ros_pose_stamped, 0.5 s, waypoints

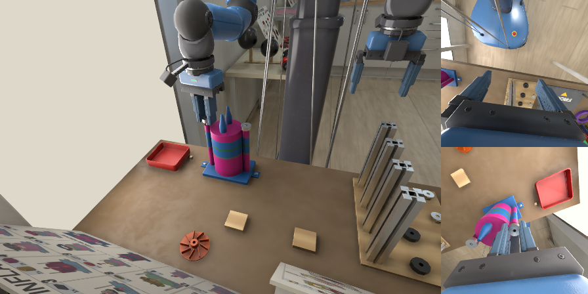R 368 -220 172, 0 0 -100, -22 -98 0, 23. L 213 171 213, 0 0 -100, 0 100 0, 94. Base. Camera 830 22 462, -73 -33 -60, -36 93 -8
right_pose: {position: {x: 0.3678, y: -0.2201, z: 0.1716}, orientation: {x: 0.994, y: -0.109, z: 0.001, w: 0.000}}
right_gripper: {position: 0.0234}
left_pose: {position: {x: 0.2128, y: 0.1708, z: 0.2128}, orientation: {x: 0.000, y: -1.000, z: 0.000, w: 0.000}}
left_gripper: {position: 0.0940}
base: {forward: 0.0000, left: 0.0000, turn_left: 0.000}

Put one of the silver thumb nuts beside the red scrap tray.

right_pose: {position: {x: 0.3828, y: -0.2420, z: 0.1819}, orientation: {x: 0.975, y: -0.222, z: 0.000, w: 0.000}}
right_gripper: {position: 0.0194}
left_pose: {position: {x: 0.2125, y: 0.1710, z: 0.2128}, orientation: {x: 0.000, y: -1.000, z: 0.000, w: 0.000}}
